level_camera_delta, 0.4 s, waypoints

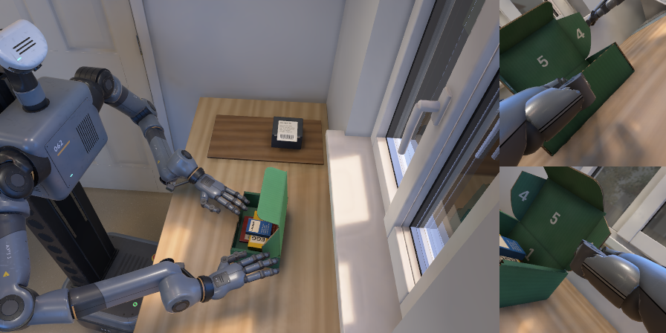R -9 995 472, 48 85 20, 78 -53 33, 40, tips 60 91 68, 33 141 98, 6 153 101, -22 144 97. L -97 1063 759, 35 91 -24, -77 42 48, 45, tips 59 -91 67, 34 -147 91, 6 -156 97, -22 -146 95. Base. Camera 1896, 0 74 67, 100 0 0

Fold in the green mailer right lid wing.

R490501548499500502502t503500500i501504494m500500500r500499501 L499513502504500505484t503500501i499509511m500504505r501507509 B500500500
